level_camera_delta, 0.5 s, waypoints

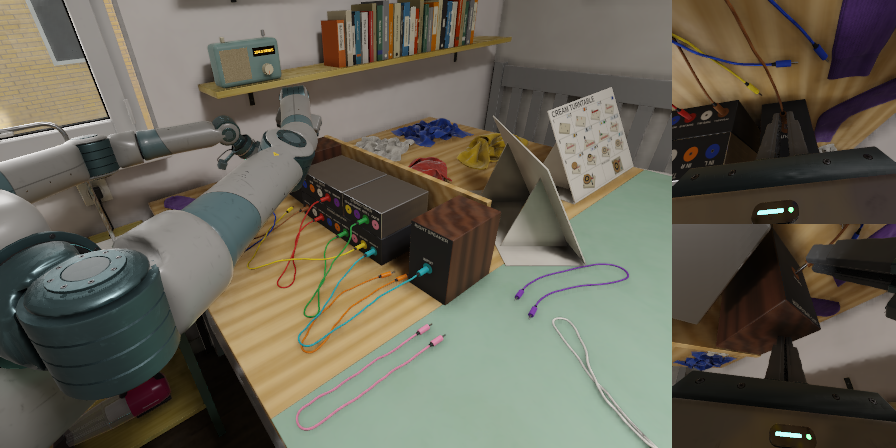R -138 399 1178, -5 69 72, -96 -24 16, 2. L -216 510 1111, 47 82 33, -58 1 82, 12. Base. Camera 595, -3 53 85, 100 7 0

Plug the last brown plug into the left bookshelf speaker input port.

R500523499496500501505 L511502510500500500488 B500499500
